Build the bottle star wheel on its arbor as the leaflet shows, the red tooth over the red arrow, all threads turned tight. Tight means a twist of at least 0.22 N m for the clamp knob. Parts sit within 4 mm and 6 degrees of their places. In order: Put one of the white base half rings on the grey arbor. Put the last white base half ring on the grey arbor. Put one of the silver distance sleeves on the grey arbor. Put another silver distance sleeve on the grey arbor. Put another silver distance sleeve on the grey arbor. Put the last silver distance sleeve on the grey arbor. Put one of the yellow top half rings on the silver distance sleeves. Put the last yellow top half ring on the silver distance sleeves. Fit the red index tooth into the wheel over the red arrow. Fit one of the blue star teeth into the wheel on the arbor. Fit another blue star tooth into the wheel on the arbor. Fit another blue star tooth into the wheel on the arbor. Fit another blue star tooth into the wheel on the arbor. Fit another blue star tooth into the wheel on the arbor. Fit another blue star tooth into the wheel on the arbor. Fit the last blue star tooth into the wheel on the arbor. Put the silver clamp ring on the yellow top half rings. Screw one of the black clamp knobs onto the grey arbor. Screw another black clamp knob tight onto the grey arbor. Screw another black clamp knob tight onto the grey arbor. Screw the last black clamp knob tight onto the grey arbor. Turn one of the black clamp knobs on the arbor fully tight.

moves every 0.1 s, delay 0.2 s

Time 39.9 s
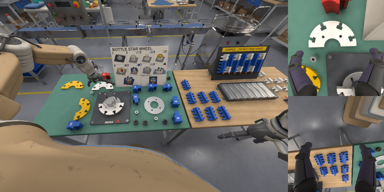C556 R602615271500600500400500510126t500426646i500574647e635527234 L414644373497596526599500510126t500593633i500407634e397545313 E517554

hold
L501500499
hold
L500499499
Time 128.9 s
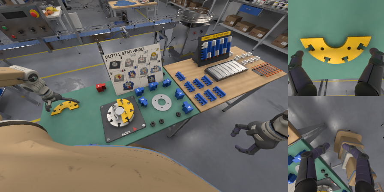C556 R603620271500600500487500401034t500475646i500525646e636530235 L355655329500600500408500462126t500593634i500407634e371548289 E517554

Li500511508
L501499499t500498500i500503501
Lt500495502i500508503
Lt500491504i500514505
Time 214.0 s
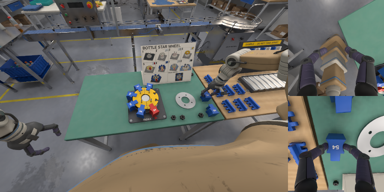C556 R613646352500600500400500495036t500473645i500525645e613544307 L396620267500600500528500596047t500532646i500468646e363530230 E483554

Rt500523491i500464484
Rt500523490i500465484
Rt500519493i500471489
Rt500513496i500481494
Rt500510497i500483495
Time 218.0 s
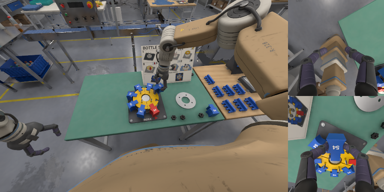C556 R524624354500600500551500414032t500475645i500524646e563527324 L396620266500600500528500596047t500532646i500468646e363530230 E483554

R502501499
R502504499499500501500
R502505499
R502505499
R501510499
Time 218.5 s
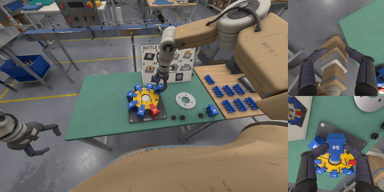C556 R524625354499600499551500414032t500475645i500524646e563528324 L396620266500600500528500596047t500532646i500468646e363530230 E483554

R501515499
R501519499
R501519499
R502515499
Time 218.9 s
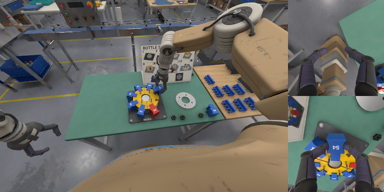C556 R524630354499600499551499414032t500475645i500524646e562532325 L396620266500600500528500596047t500532646i500468646e363530230 E483554

R501509499
R501503499
hold
hold
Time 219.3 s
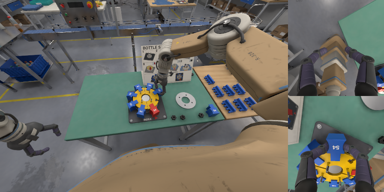C556 R524637354499600499551499414032t500475645i500524646e561537325 L396620266500600500528500596047t500532646i500468646e363530230 E483554

Rt500513496i500480494
Rt500501500i500499500
Rt500498500i500502500
Rt500496500i500504500
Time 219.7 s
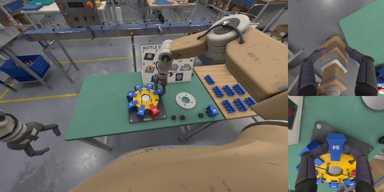C556 R524638354499600499551500414032t500475646i500524646e561537325 L396620266500600500528500596047t500532646i500468646e363530230 E483554

Rt500494500i500506500
Rt500494500i500506500
Rt500497500i500504500
Rt500499500
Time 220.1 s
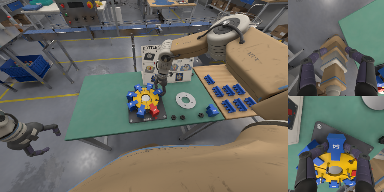C556 R524637354499600499551500414043t500470646i500529647e561537325 L396620266500600500528500596047t500532646i500468646e363530230 E483554

R501494499
R501486499
R503479498500501500500
R505477497500502500500
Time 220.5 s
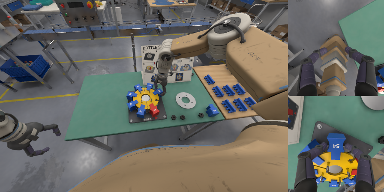C556 R524636354499600499551500414048t500468646i500532647e561536325 L396620266500600500528500596047t500532646i500468646e363530230 E483554

R514482494500508500500t500499500i500501500
R528492488500517500500
R543498483500526500500
R552502480499532500500
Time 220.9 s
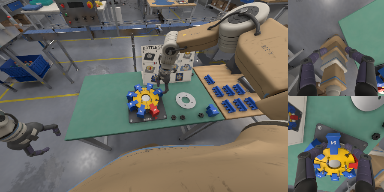C556 R528628352499600500543500410048t500467646i500532647e566531325 L396620266500600500528500596047t500532646i500468646e364530230 E483554

R558504478499535500500
R558504477500536500500
R558504476499537499500
R556504477499535500500
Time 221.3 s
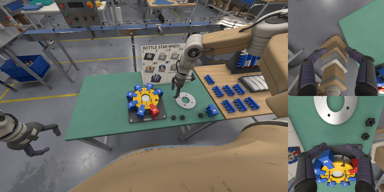C556 R550630344499600500496500400049t500467646i500533647e588532321 L396620266500600500528500596047t500532646i500468646e363530230 E483554

R557504477499535500500
R557504477499536499500
R557504478499536499500
R557504478500536499500
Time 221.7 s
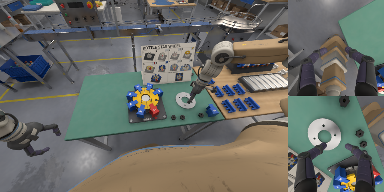C556 R575632335499600500445500417049t500467646i500533647e611536309 L396620267500600500528500596047t500532646i500468646e363530230 E483554

R556503477500536500500
R554503478500534500500
R547503481500529499500
R536502485499523499500
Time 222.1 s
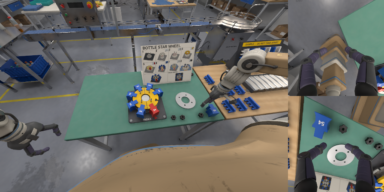C556 R600634326499600500410499457049t500467646i500533647e627540290 L396620267500600500528500596047t500532646i500468646e363530231 E483554

R522500491499514499500
R508499496500505499500
hold
hold
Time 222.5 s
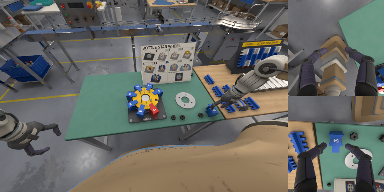C556 R613635322500600500401500485049t500467646i500533647e633542278 L395620267500600500528500596047t500532646i500468646e363530231 E483554

hold
hold
R498498499
hold
hold
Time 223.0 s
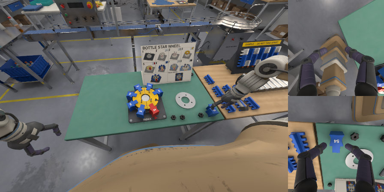C556 R613635321500600500401500485049t500467646i500533647e633542278 L395620267500600500528500596047t500532646i500468646e363530231 E483554

R499498499
hold
hold
R500506500
R500514500
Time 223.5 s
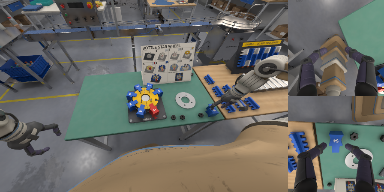C556 R613635322500600500401500485049t500467646i500533647e633542278 L396620267500600500528500596047t500532646i500468646e363530231 E483554

R499516500
R499513500
R500512498
R500511498t500506500i500494500
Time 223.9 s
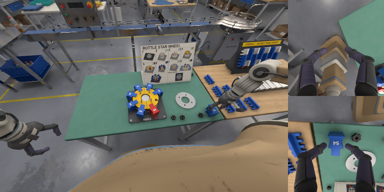C556 R613641322500600500401500485049t500467646i500533647e632542281 L395620267500600500528500596047t500532646i500468646e363530231 E483554

R500507499t500502500i500497500
R499502499t500510498i500484496
Rt500505500i500495500
Ri500500501
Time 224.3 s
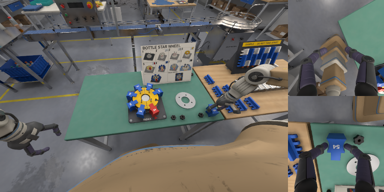C556 R613645322500600500401500485042t500470646i500529647e631543283 L396620267500600500528500596047t500532646i500468646e363530231 E483554

Rt500506499i500492498
Rt500515495i500475491
Rt500524490i500463482
Ri500465483
Rt500523491i500467485
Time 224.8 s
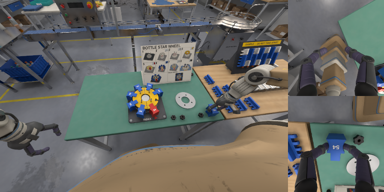C556 R613646322500600500401500485033t500475645i500524646e631543283 L395620267500600500528500596047t500532646i500468646e363530231 E483554

Rt500516495i500476492
Rt500511497i500483495
hold
R500497499t500511497
R499490499
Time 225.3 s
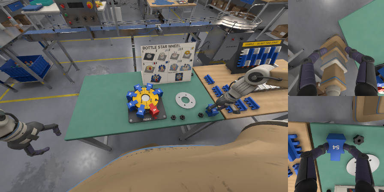C556 R613646322500600500401500485033t500475645i500524646e631543283 L396620267500600500528500596047t500532646i500468646e363530231 E483554

R497482499500499500500
R489477500500495500500
R477477502500491500500t500513496i500481494
R462480505500486500500t500515495i500477492
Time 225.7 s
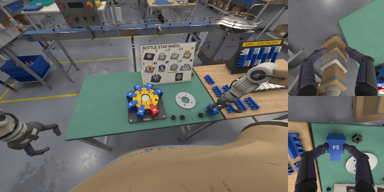C556 R612642322500600500401500484033t500474646i500524646e632542281 L395620267500600500528500596047t500532646i500468646e363530231 E483554

R449482507500481500500t500518494i500473490
R443484508500479500500t500521493i500470488
R441484508500478500500t500523491i500467485
R441484507499477500500t500526490i500464483e466490543
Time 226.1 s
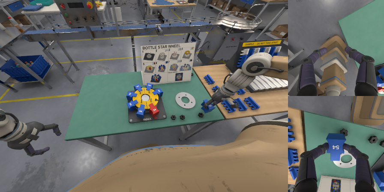C556 R597634324500600501406500465032t500475646i500523646e629541288 L395620267500600500528500596047t500532646i500468646e363530231 E483554

R442484507499477500500t500525490e461488543
R442484508500477501500e459488538
R441485507500478501500e455488535
R443485507500478501500e449482531
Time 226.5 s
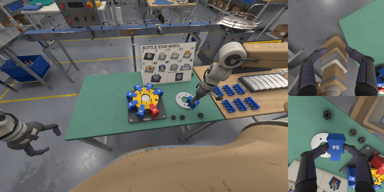C556 R572628327501600500423501436032t500475645i500523646e615537306 L396620267500600500528500596047t500532646i500468646e363530231 E483554

R442484508500478501500e445481527
R443484508500478500500e446487522
R446486507500479500500e448491516
R454491506500482501500e456493510
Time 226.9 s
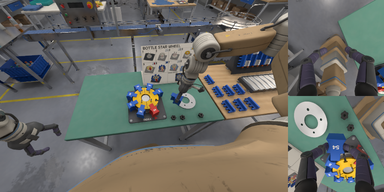C556 R547622331500600500449500414032t500475645i500523646e594530319 L396620267500600500528500596047t500532646i500468646e363530231 E483554

R468500504500488501500
R483510502501493501500
R496516500
R502511499
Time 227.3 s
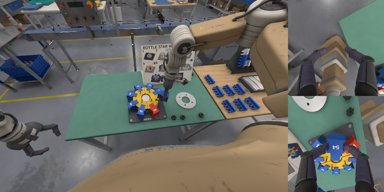C556 R528618333500600499473500404032t500475645i500523646e575526323 L396619266500600500528500596047t500532646i500468646e364529230 E483554

R502503499
hold
hold
hold
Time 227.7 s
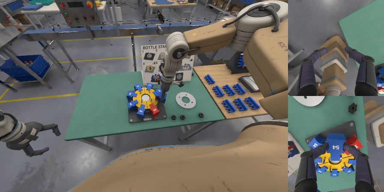C556 R526623333500600500475500403032t500475645i500523646e573529324 L396619266500600500528500596047t500532646i500468646e363529230 E483554

hold
R502499499
R503499499
hold
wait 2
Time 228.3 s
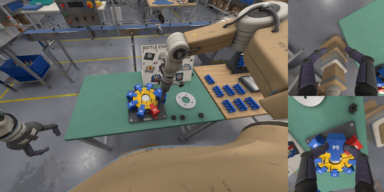C556 R527623333500600500475500403032t500475645i500523646e574530324 L396619266500600500528500596047t500532646i500468646e363529230 E483554

R501501499
R501504498501499501500
R501505498
R501505499
R501510499
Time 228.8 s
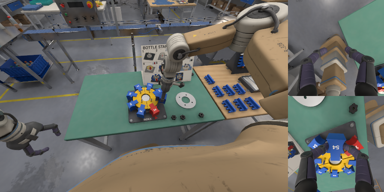C556 R527625333499600501475501403032t500475645i500523646e574530324 L396619266500600500528500596047t500532646i500468646e363529230 E483554

R501515499
R501519499
R501519499
R501515499
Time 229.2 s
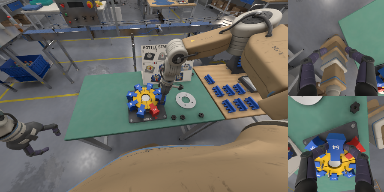C556 R527630333499600501476501403032t500475645i500523646e574534325 L396619267500600500528500596047t500532646i500468646e363529230 E483554

R501509499
R501504499
hold
hold
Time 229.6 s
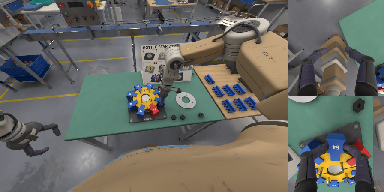C556 R527637333499600501476501403032t500475645i500523646e573538325 L396619266500600500528500596047t500532646i500468646e363529230 E483554

hold
Rt500513496i500480494
Rt500499500i500499500
Rt500498500i500502500
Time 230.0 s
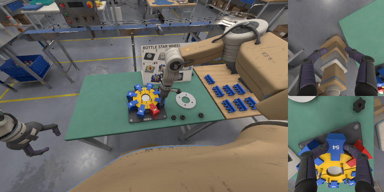C556 R527637333499600501476501403032t500475645i500523646e573539325 L396619266500600500528500596047t500532646i500468646e363529230 E483554

Rt500496500i500504500
Rt500494500i500506500
Rt500494500i500507500
Rt500497500i500504500
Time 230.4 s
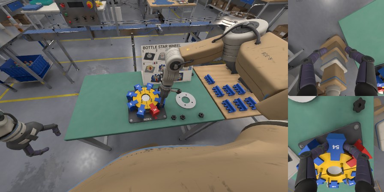C556 R527637333499600501476501403039t500471646i500527646e573539325 L396619266500600500528500596047t500532646i500468646e363529230 E483554

hold
R501495499
R501488499
R501482499
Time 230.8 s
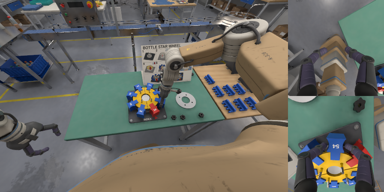C556 R527637333499600501476501403048t500467646i500532646e573539325 L396619267500600500528500596047t500532646i500468646e363529230 E483554

R500480499
R501479499
R501477499
R501476499e500482498
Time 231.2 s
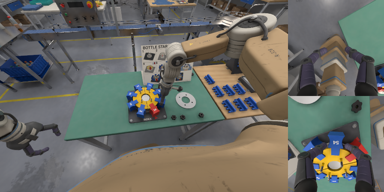C556 R527631333499600501476501403048t500467646i500532646e574535325 L396619266500600500528500596047t500532646i500468646e363529230 E483554

R501477499e499483498
R500483499
R500492499
R501498499
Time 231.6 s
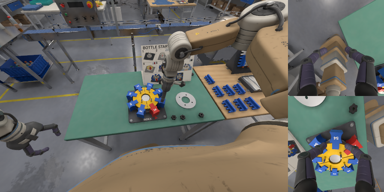C556 R527621333499600501476501403048t500467646i500532646e575528324 L396619267500600500528500596047t500532646i500468646e363529230 E483554

hold
hold
Rt500496501i500504501
Rt500479502i500522502
Rt500454495i500547495
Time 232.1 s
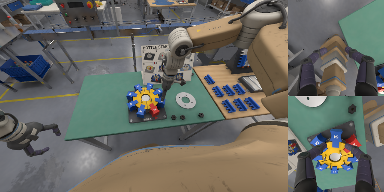C556 R527620333499600501476501403048t500467646i500532646e575527324 L396620267500600500528500596047t500532646i500468646e363530230 E483554

Rt500445485i500559485
Rt500454480i500550480
hold
Rt500488492i500513491
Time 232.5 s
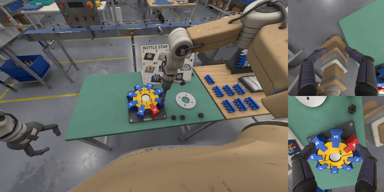C556 R527620333499600501476501403126t500425643i500573645e575527324 L396620267500600500528500596047t500532646i500468646e363530230 E483554

Rt500492493
hold
Rt500499498
R506501500500503500500t500510508i500488507
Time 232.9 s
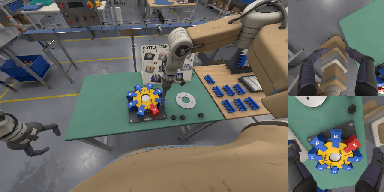C556 R527620333499600501476501403126t500399628i500602629e575527324 L396620267500600500528500596047t500532646i500468646e363530230 E483554

R516505503500508500500t500512510i500487508
R528510506500514500500t500511509i500488508
R540516510500521500500t500505503
R547520512500525500500t500502502i500497502
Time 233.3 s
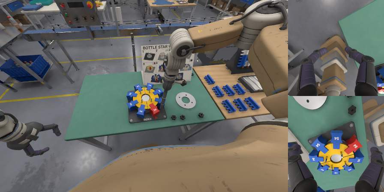C556 R529621334499600501471501404126t500406633i500594634e578528323 L396620267500600500528500596047t500532646i500468646e364530230 E483554

R550522513500526500500
R550524513500527500500
R549526513500526500500
R547527512500525500500e520514490
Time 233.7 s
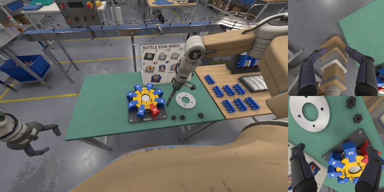C556 R548629340499600500440500420126t500411637i500588638e592534320 L396620267500600500528500596047t500532646i500468646e363530230 E483554

R545527511500524499500
R539524509500521499500
R530519507501516500500
R518511504501510500500
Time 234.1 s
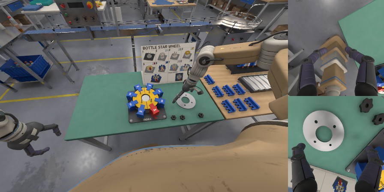C556 R568642346500600499415500448126t500412638i500588638e601541316 L396620267500600500528500596047t500532646i500468646e363530230 E483554

R507503501
hold
hold
hold
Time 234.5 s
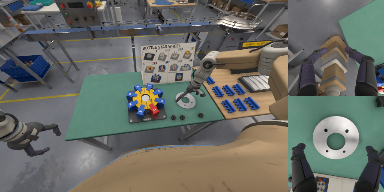C556 R576648348500600499407500463126t500412638i500588638e603545314 L396620267500600500528500596047t500532646i500468646e363530230 E483554

hold
hold
R499498498
hold
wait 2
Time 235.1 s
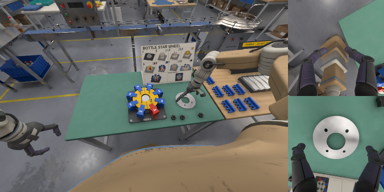C556 R576648348500600500407500463126t500412638i500588638e604545314 L396620267500600500528500596047t500532646i500468646e363530230 E483554

R500508500
R500516500
R500518499
R500514499t500508505i500494504
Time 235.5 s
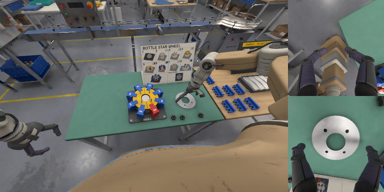C556 R576650348500600500407500463126t500412638i500588638e603546314 L396620267500600500528500596047t500532646i500468646e363530231 E483554

R500508499t500514508i500488508
R500503499i500488507
R500500499t500511504i500488505
Rt500508503i500493504
